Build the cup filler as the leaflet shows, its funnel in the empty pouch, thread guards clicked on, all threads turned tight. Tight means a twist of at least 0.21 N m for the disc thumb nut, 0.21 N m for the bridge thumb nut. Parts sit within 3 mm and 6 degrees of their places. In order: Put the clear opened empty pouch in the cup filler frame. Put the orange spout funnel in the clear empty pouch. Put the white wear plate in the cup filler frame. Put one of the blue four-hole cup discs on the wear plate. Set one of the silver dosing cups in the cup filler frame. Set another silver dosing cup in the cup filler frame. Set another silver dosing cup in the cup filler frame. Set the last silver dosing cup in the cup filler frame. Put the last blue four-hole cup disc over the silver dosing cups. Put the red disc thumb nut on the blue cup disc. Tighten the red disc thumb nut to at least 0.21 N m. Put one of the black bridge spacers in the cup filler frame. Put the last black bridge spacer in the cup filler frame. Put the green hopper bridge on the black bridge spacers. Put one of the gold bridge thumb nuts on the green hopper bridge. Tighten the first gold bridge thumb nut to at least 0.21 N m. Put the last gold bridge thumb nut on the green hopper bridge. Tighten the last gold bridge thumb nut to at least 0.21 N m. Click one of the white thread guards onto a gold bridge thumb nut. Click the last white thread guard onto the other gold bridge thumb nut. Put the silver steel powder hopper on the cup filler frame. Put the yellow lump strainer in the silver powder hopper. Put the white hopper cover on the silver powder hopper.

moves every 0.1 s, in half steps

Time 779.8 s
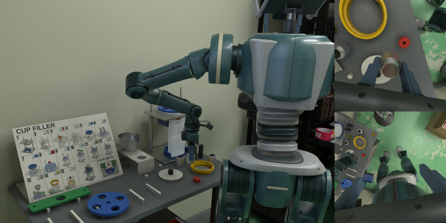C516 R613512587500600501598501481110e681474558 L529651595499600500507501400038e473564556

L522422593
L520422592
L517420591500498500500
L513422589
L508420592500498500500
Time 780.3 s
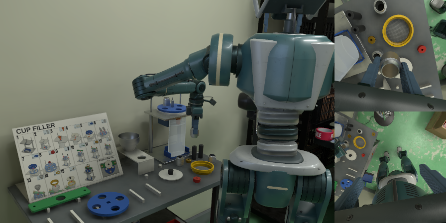C516 R613512587500600501598501481110e681474558 L534629620499600500509500400038e479569567

L505422594500496500500
L500422594
L495424592502496499500
L489426594502494499500
L481428596
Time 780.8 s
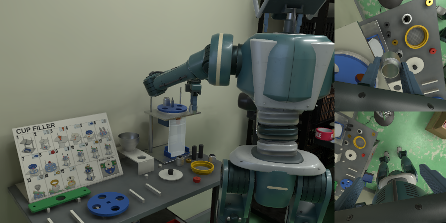C516 R613512587500600501598500481110e681474558 L533607645501600500513500401038e489569584

L470436597501496502500
L460442596501494502500
L451456588
L445470577503496501500
L454484553
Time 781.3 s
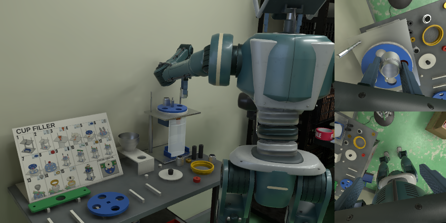C516 R613512587500600501598501481110e681474558 L521595668501600500517499401038e500560598

L466492533
L481500515
L492500507
hold
hold
hold
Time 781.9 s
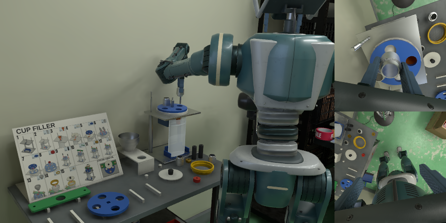C516 R613512587500600501598501481110e681474558 L518594671500600500517500401038e501558600

L500514500
L500528500
L500544500
L500552500
L500548500
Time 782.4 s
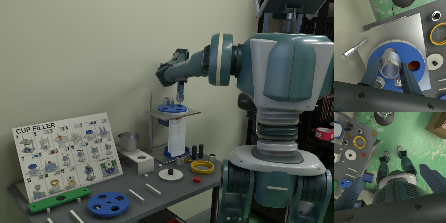C516 R613512587500600501598501481110e681474558 L518603671500600500517500401038e501561599

L500536500
L500526500
L500520500
L500512500
hold
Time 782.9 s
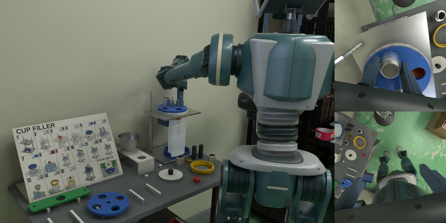C516 R613512587500600501598501481110e681474558 L518610671500600500517500401038e502563598

hold
L500502500498500501513
hold
hold
hold
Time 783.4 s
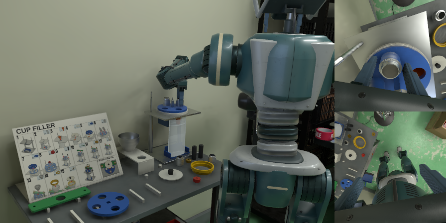C516 R613512587500600501598501481110e681474558 L518610671500600500517500401051e502563598

hold
hold
L500478500
L501456497502500499505
L507442492502496499500
L513440479500492500500
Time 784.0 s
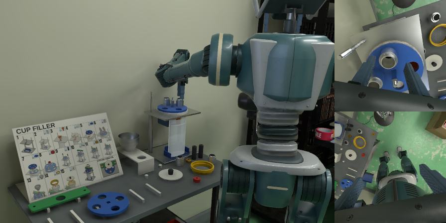C516 R613512587500600501598501481110e681474558 L519601670500600501519501402056e501561599

L530460451500488500500
L543490425500482500500e455506461
L545522406500476500500e445508448
L544544395499472498500e450516443
L537562394497470499500
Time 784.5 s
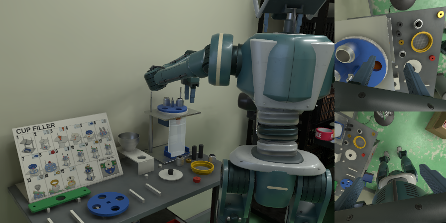C516 R613512587500600500598501481110e681474558 L530603648499600502538502408056e490563588

L530574398497468499500
L520586409499468498500
L510596416499470498500
L496602429499472498500
L484610443499472498500e485522449
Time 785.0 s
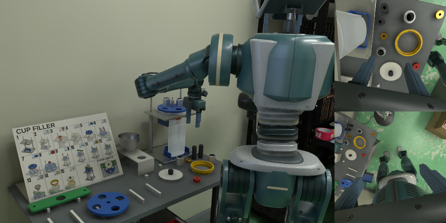C516 R613512587499600500598501481110e681474558 L532628625499600501563501422056e481568572

L473614465497476499500
L462616482497478499500
L455604505500484500500
L454590517500488500500
L463562521500492500500
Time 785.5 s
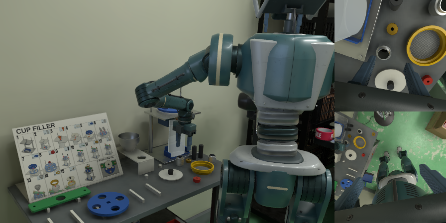C516 R613512587500600501598501481110e681474558 L521656624499600499575500434056e482576565

L475538516502496499500
L485518511
hold
hold
hold
hold
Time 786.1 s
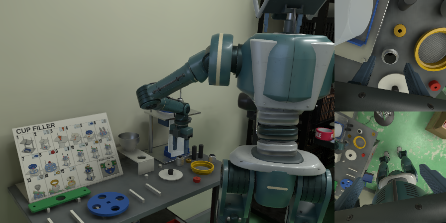C516 R613512587500600501598501481110e681474558 L519660626500600500576501435056e483577565

L500518500
L500536500498500501500
L499546498
L500544500
L499538498
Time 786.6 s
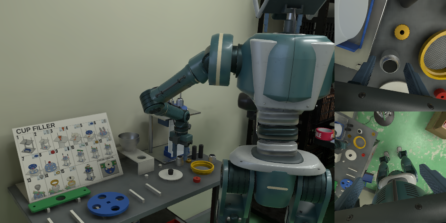C516 R613512587500600501598501481110e681474558 L519670625499600499576500435056e487582566

L500528500
L500514500
hold
hold
L498500501500500500494
hold
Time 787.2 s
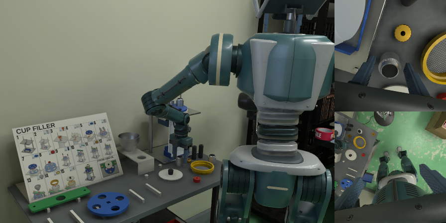C516 R613512587500600501598501481110e681474558 L518672625499600500576500435053e488584566

L500500500500500500494
L500500500500500500494
L500500500500500500494
L500500500500500500494
L500500500500500500494
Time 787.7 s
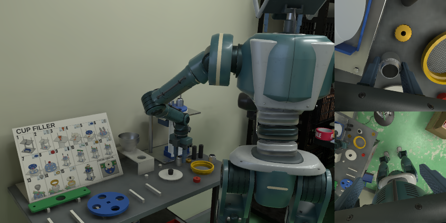C516 R613512587500600501598501481110e681474558 L518672625499600500576500435039e488584566

hold
hold
L500500500500500500494
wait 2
L500482500
L503464496
L508448486
L514436476
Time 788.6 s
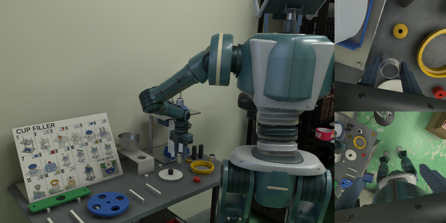C516 R613512587500600500598501481110e681474558 L519666624499600500576501435039e485580565

L523416471500498500500
L524400470
L518388483
L511384496
L502384512499498498500
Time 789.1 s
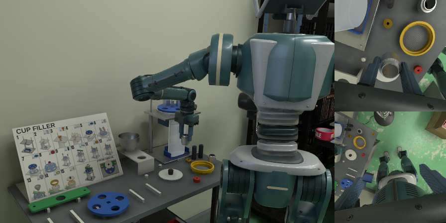C516 R613512586500600500598501481110e681474558 L524641619499600500576501435039e477567563

L491386525500496500500
L480390541500496500500
L472398552500496500500
L462408563498496501500
L454420569498494501500
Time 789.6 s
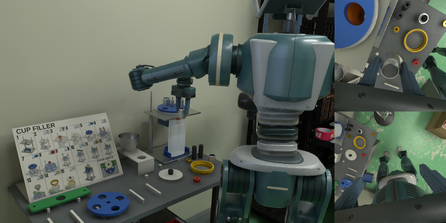C516 R613512586500600501598501481110e681474558 L518609631499600500579500438039e476560569

L445434577500494500500
L439446580500494500500
L438460578500494500500
L443474569501496502500
L455488551
